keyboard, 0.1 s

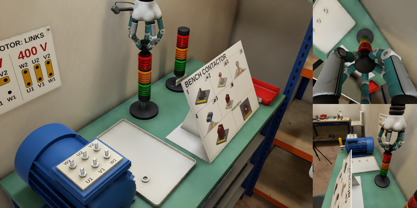R -22 429 919, 0 100 0, 68 0 73, 41, tips 0 -27 146, 26 -8 146, 17 23 146, -17 24 146, -27 -8 145. Camera 737, 2 61 80, 100 -4 0

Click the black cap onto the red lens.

> f3 x15
